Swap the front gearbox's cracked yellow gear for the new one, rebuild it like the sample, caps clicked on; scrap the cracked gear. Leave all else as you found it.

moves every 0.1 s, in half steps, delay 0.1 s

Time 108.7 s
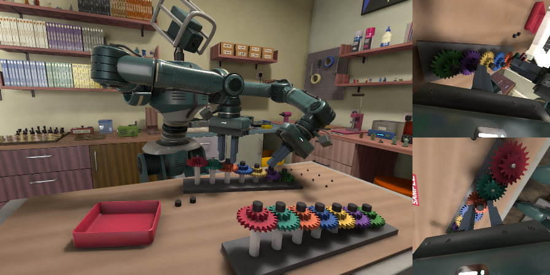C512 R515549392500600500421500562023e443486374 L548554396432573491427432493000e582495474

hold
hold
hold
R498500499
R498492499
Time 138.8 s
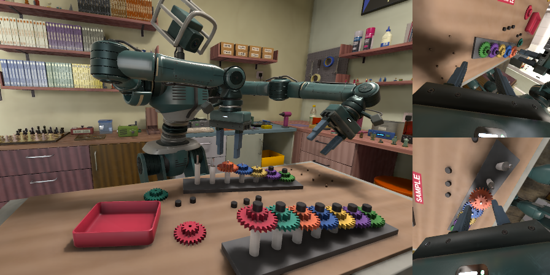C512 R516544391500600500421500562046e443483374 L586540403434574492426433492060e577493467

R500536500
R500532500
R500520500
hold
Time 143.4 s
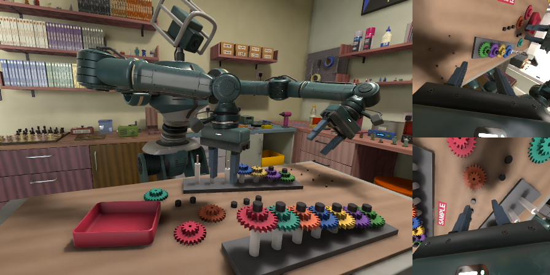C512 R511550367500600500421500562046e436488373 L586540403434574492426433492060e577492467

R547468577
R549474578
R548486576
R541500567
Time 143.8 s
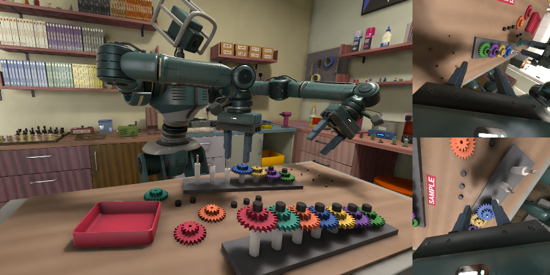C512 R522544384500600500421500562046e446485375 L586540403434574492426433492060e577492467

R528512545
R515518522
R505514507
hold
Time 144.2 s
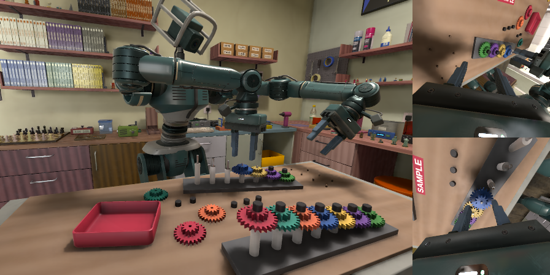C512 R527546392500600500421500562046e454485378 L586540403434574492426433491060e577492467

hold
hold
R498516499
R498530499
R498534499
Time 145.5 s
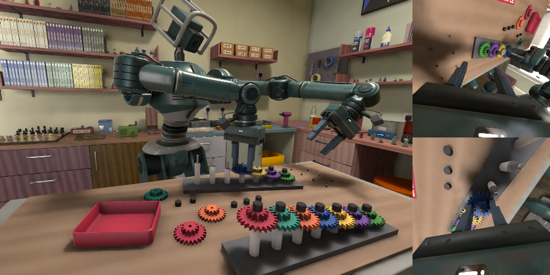C512 R527554392500600500421500562033e454490377 L586540403434574492426433491060e577492467

R500496500
R500486500
R500472500
R504456497
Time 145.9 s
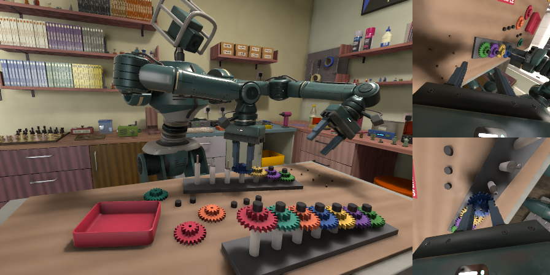C512 R527552392500600500421500562032e454488377 L586540403434574492426433491060e577492467

R511450492
R538470471
R563498450
R575528441
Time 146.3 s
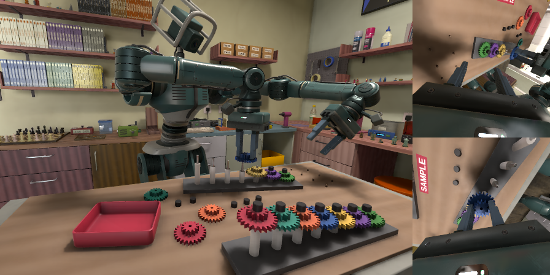C512 R531544389500600500421500562032e457485379 L586540403434574492426433492060e577492467

R575546441
R566560449
R551564459
R532554474
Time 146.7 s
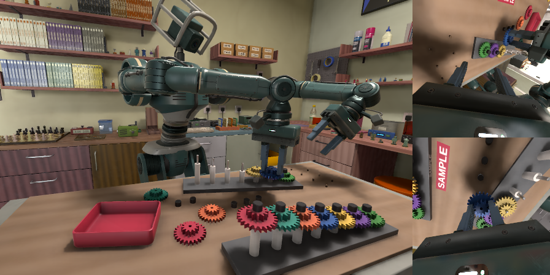C512 R546553377499600501422499562032e472492387 L586540403434574492426433491060e577492467

R516540488
R506522494
R501506498498500499500
R500500500
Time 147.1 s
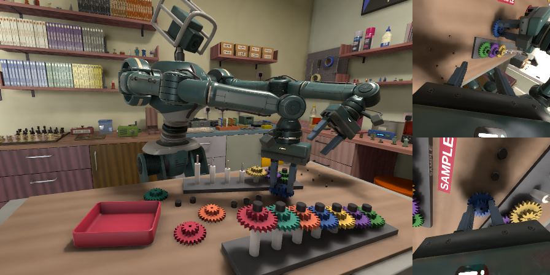C512 R550562374500600501421499562032e479497393 L586540403434574492426433491060e577492467

hold
R500502500
R502510501
R502518501
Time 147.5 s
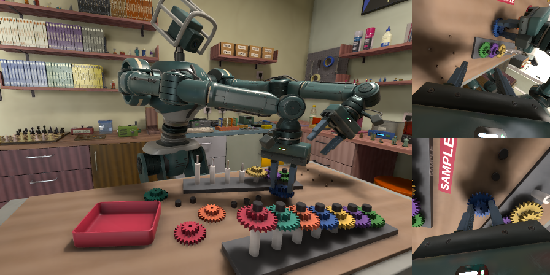C512 R550563374500600500422500562032e479497393 L586540403434574492426433491060e577492467

R500520500
R498518499500500500514
hold
R500502500
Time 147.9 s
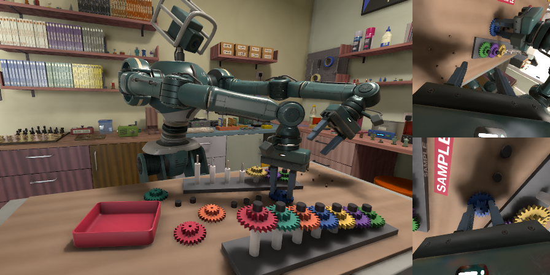C512 R550566374500600500422500562037e479499393 L586540403434574492426433491060e577492467

hold
R500498500
R500488500
R499474502
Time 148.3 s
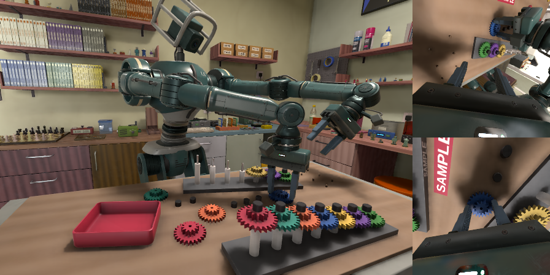C512 R550566374500600500421500562046e479499393 L586540403434574492426433491060e577492467

R494450511
R486432522
R473432542
R463444560
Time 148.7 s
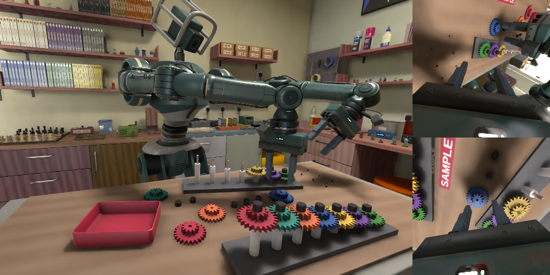C512 R548554377500600500421500562046e475493390 L586540403434574492426433492060e577492467

R457464568e459468471
R459482569502500501500
R470500552
R482512529
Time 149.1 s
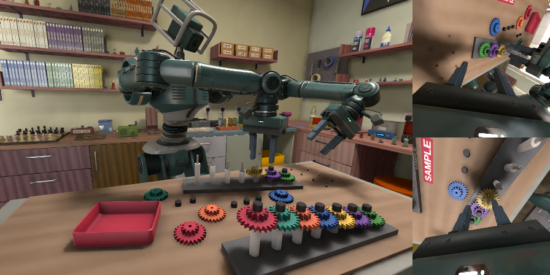C512 R540547391501600499421501562046e466486383 L586540403434574492426433492060e577492466

R492512511
hold
hold
hold
R502514501
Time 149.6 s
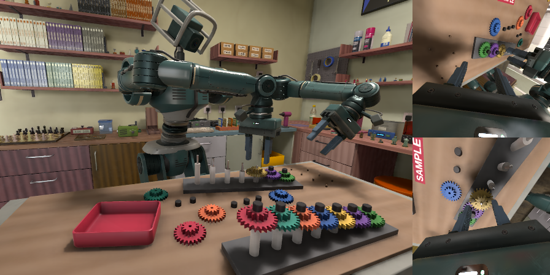C512 R538549393500600500421500562046e464487382 L586540403434574492426433492060e577492466

R502530501
R502536501
R500530500
R500518500
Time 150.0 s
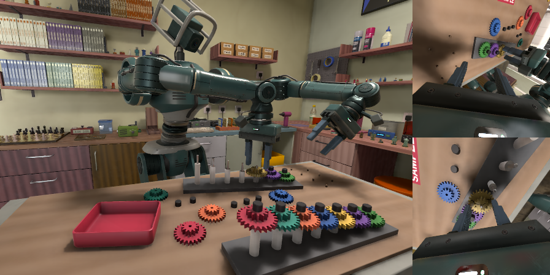C512 R539554394500600500421500562046e465490383 L586540403434574492426433491060e577492466

R500506500
hold
R500500500500500500460
R500500500500500500460
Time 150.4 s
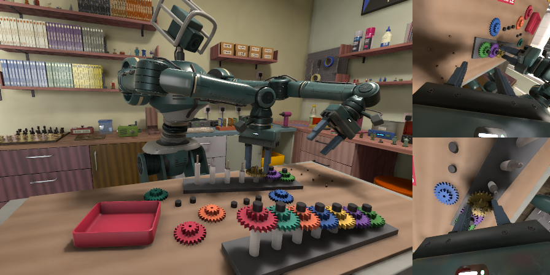C512 R538556394500600500421500562046e465491383 L586540403434574492426433491060e577492466

R500500500500500500460
R500500500500500500464
hold
hold
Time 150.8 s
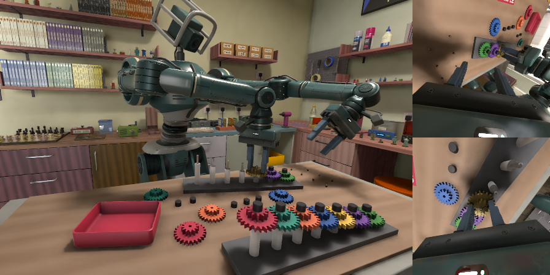C512 R538556394500600500421500562032e465491383 L586540403434574492426433491060e577492466

R500498500
R500486500
R500472500
R496460498
R489452494
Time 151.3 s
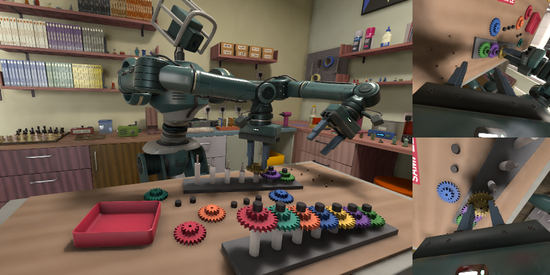C512 R538551394500600500421500562032e465488382 L586540403434574492426433491060e577492466

R468450478
R444456461
R427472449
R418484445
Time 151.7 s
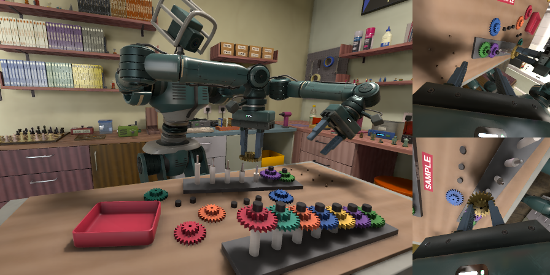C512 R530543388501600500421501562032e458484379 L586540403434574492426433492060e577492466

R417492444
R416498446
R415502443
R417504444
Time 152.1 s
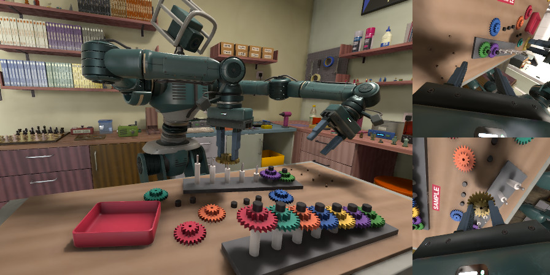C512 R511541376501600500421501562032e439484373 L586540403434574492426433492060e577492466

R417506444e421496499
R418508445
R417510444
R417514444
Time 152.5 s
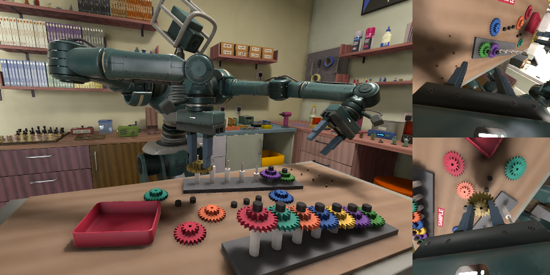C512 R493543363500600500421500562032e421484373 L586540403434574492426433491060e577493467

R417516444
R420518446
R418522445
R418524445
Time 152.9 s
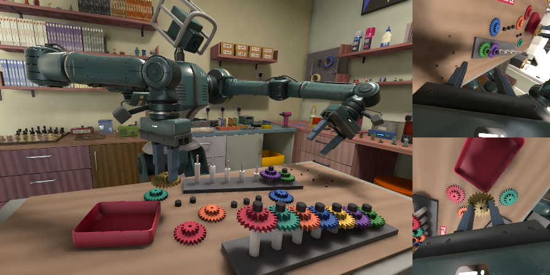C512 R473547350500600500421500562032e403487376 L586540403434574492426433491060e577492467

R425530449
R435534456
R455532469
R477524483
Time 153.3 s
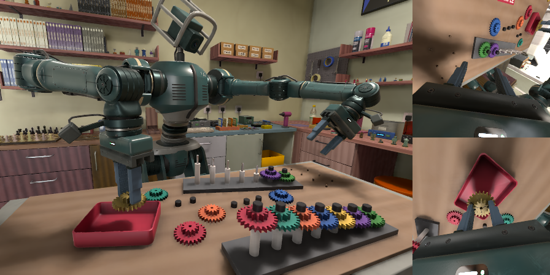C512 R459554340500600501421500562032e395490379 L586540403434574492426433491060e577492467

R490512493
hold
hold
hold
R502510501
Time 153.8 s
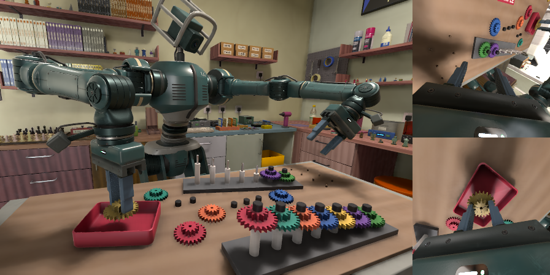C512 R457556339500600500421500562032e395491379 L586540403434574492426433491060e577492467

R502522501e501496498
R500536500e505502498
R500540500
R500534500
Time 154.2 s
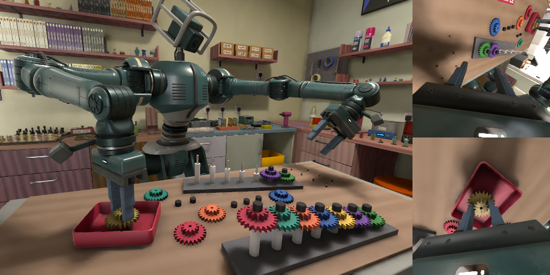C512 R457562339500600500421499562032e396492379 L586540403434574492426433492060e577492467

R500520500498500499514
R500510500
R500502500500500500500
hold
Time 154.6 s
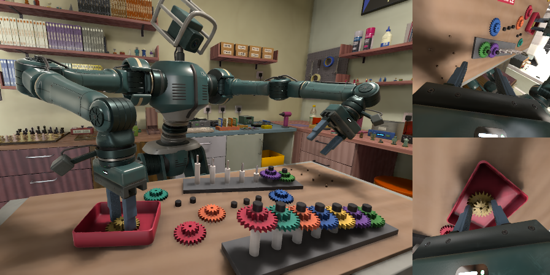C512 R457565339500600500421500562046e396492379 L586540403434574492426433492060e577492467

hold
R502488501
R499474497
R492458482
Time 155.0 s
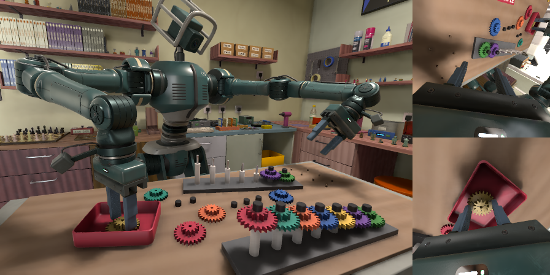C512 R458563339500600500421500562046e396492379 L586540403434574492426433491060e577492467

R484450462500498500500
R477454438
R468464419500496500500
R468474417500496500500
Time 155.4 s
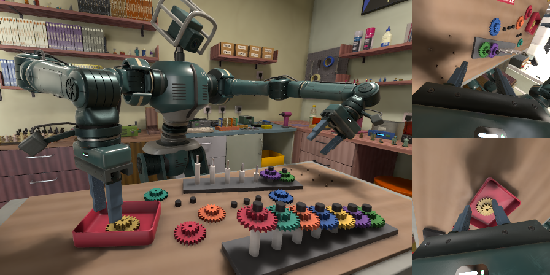C512 R453554329500600500421500561046e397490378 L586540403434574492426433492060e577492467

R471478423
R479484446497498501500
R487490466
R493496483
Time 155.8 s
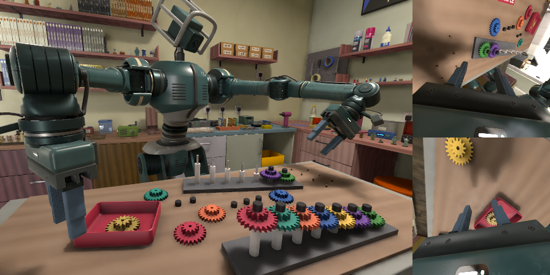C512 R448550315500600500419500559046e403489376 L586540403434574492426433491060e577492467

hold
R500502500500500500500
hold
R500500500
hold
R497500501 B499499501
R495500502 B499498503
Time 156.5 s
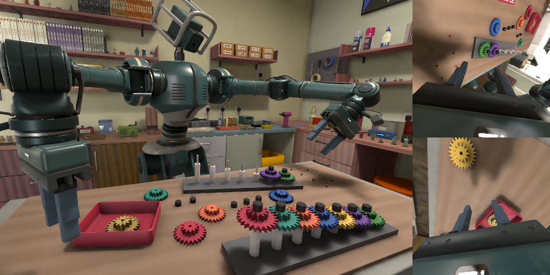C512 R447549314500600500419500559046e405489375 L586540403434574492426433491060e577492467

R489500503500502500500 B499498506
R486500504500504500500 B499497508
R484500505500504500500 B498495510
R478500507500506500500 B498494512
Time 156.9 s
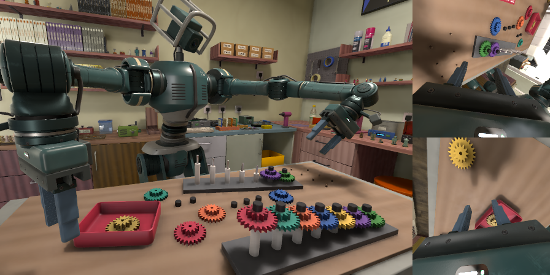C512 R447549314500600500419500559046e403489374 L587540405434574490426433490060e576492469

R473500508500506500500 B498494514
R473500508500506500500 B497493516
R472500510500508500500 B497492518
R467500510500508500500 B497492519
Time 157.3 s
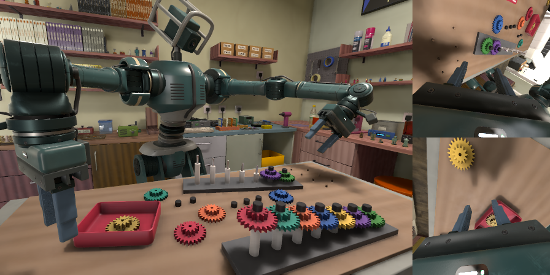C512 R446549314500600500419500559046e400489373 L587540409434574488427433487060e574492472

R465500511500508500500 B497491520
R464500512502508501500 B496490522
R461500513502510501500 B496490523
R461500513500510500500 B496490523
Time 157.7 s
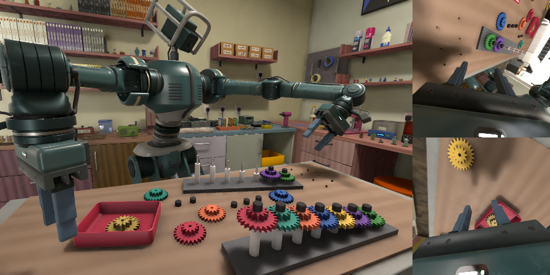C512 R446549314500600500419500559046e396489370 L588540416435574483428433482060e570492479

R463500514500510500500 B496490523
R462500511500510500500 B496490523
R459500512500510500500 B497490523
R461500513500510500500 B497489523
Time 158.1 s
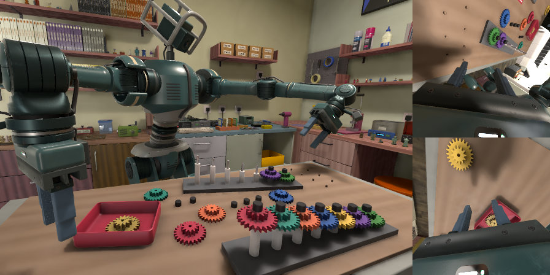C512 R445549314500600500420500560046e392489367 L589540424437574479429433477060e567492485

R464502512502508501500 B496490523
R464502512502508501500 B496491522
R466500513500508500500 B497491520
R467500510500508500500 B497491519
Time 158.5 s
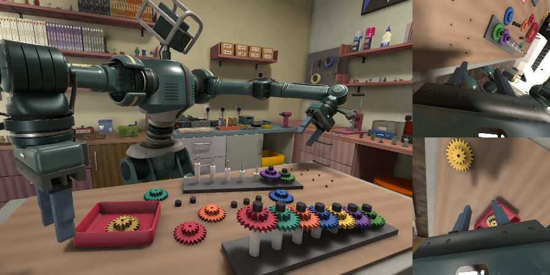C512 R445549314500600500420500560046e389490364 L589540431438574474431433472060e563492491

R471500507500508500500 B497492518
R472500510500506500500 B497493517
R476500510500506500500 B497494515
R480500507500506500500 B498494513
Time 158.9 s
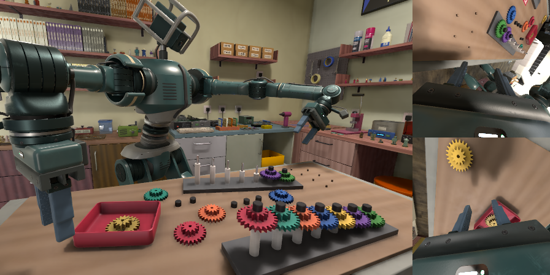C512 R445549314500600500420500560046e388490362 L589540436440574471432433469060e560492494

R482500504500504500500 B498495510
R486500504 B499496508
R489500503500502500500 B499497506
B499498504
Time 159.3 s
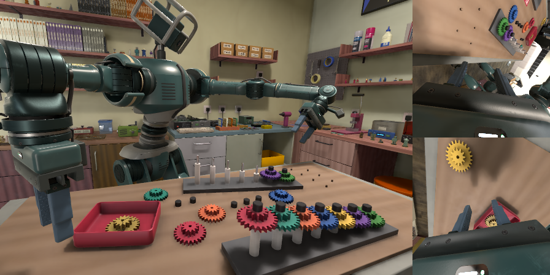C512 R445549314500600500420500559046e386490361 L588540440441574469434433467060e558492497

R497500501
hold
hold
hold
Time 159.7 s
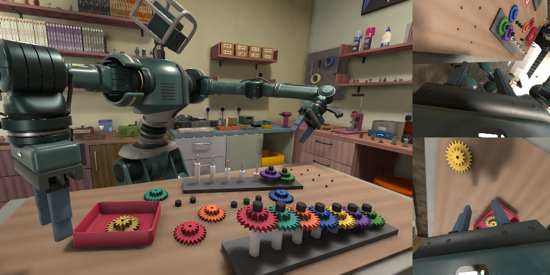C512 R444549314500600499420500560046e386490360 L588540441441574469434433466060e557492497

R494504486
R488510468
R480518444
R474526422
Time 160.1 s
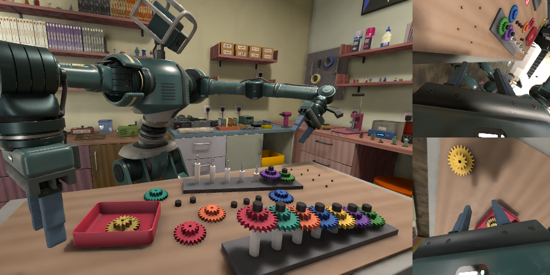C512 R443551309500600500420500559046e388490359 L588540440441574469434433466060e557492497

R469530410
R469530415500498500500
R476526435
R486520463
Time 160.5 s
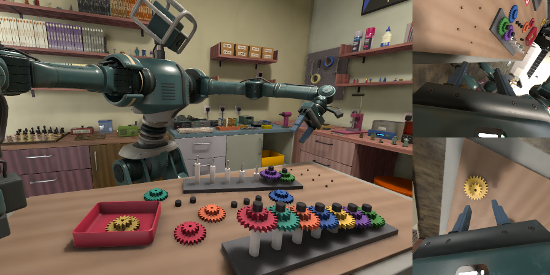C512 R437556293500600501419500559046e397491356 L588540440441574469434433466060e557492497

R493512483
hold
hold
hold
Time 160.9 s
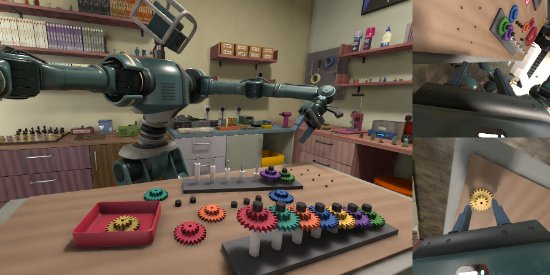C512 R435559288500600501419500559046e402493354 L588540440441574469434433466060e557492497

R500512500
R499526502
R501532503
R502530501
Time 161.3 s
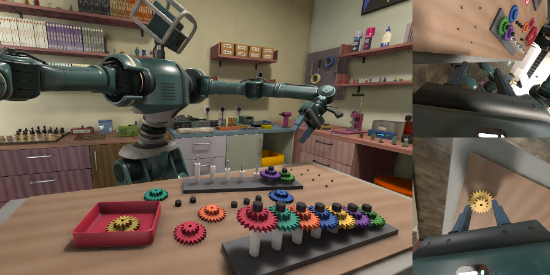C512 R435564289500600500419500559046e402494354 L588540440441574469434433466060e557492497

R500518500
hold
hold
R500500500500500500460
R500500500500500500460
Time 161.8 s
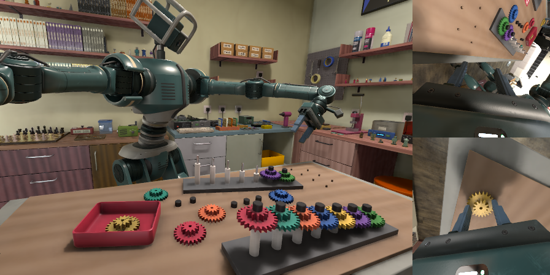C512 R435566289500600500419500559046e403495354 L588540440441574469434433466060e557492497

R500500500500500500460
R500500500500500500463
hold
hold
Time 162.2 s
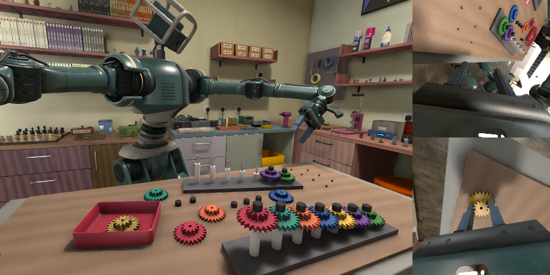C512 R435566289500600500419500559032e403495354 L588540440441574469434433466060e557492497

R500498500
R502488501
R508474507
R530468530
R553470553
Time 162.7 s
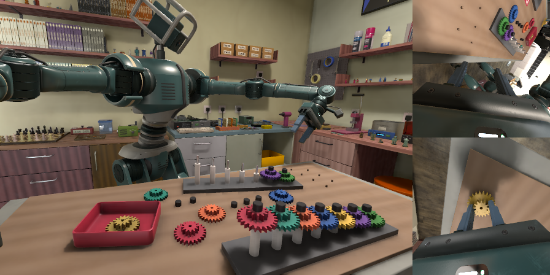C512 R438561291500600500419500559032e400493355 L588540440441574469434433466060e557492497

R564472566
R570474572
R572474573
R572476573503502499500
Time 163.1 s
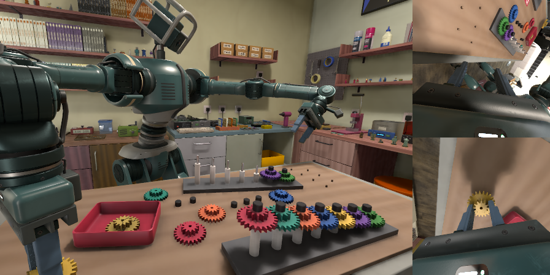C512 R451556304500600499419500559032e397492356 L588540440441574469434433466060e557492497

R571478575e513490493
R574480574e518490492
R572480573e528494490
R571480575e533496490
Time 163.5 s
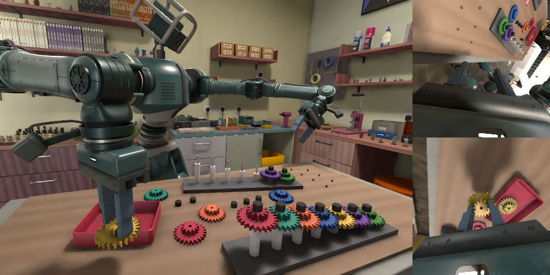C512 R467552320500600500420500560032e400490355 L588540440441574469434433466060e557492497

R572480573e540496490
R574482574500502500500e546496491
R572482573e550496491
R574482574e554492493
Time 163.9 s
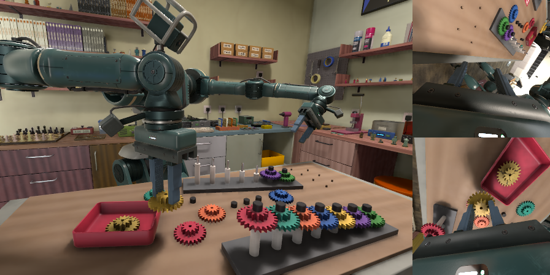C512 R485547338500600499420500560032e411489352 L588540440441574469434433466060e557492497

R572484573e565492494
R570486572e565494497
R572486573e572494500
R572488573e575494504
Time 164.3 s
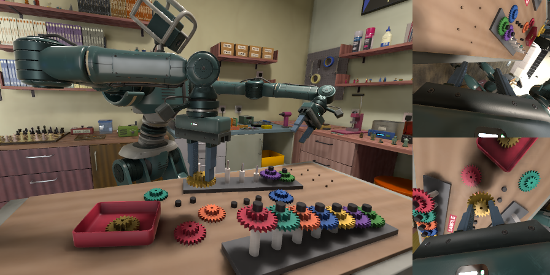C512 R499544352500600499420500560032e422488351 L588540440441574469434433466060e557492497

R574488574503502499500e579494509
R573490576e579494513
R574492574e581496519
R574494574e584494525
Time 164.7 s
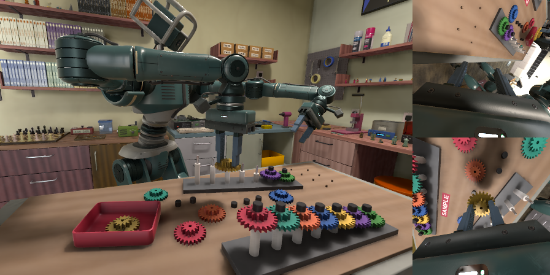C512 R515542369500600501421499561032e439486353 L588540440441574469434433466060e557492497

R574498574
R572504573498502499500
R566516567
R561524560500500500500
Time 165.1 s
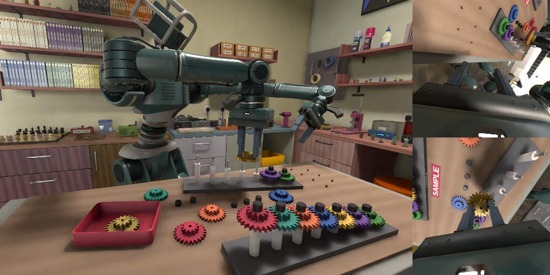C512 R531542385500600500421500562032e458486360 L588540440441574469434433466060e557492497

R542526541
R523524521
R509516509
hold
